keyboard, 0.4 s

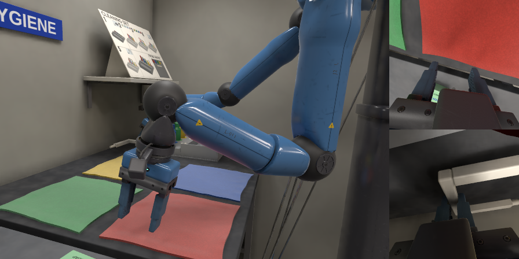R -250 272 1235, -50 85 17, -32 0 -95, 15. L -93 249 461, -20 98 6, 93 21 -29, 56. Base. Camera 312, 1 17 99, 100 -4 0

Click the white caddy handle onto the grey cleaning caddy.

R> d7 r45 s36 i1 q5 j5 x14
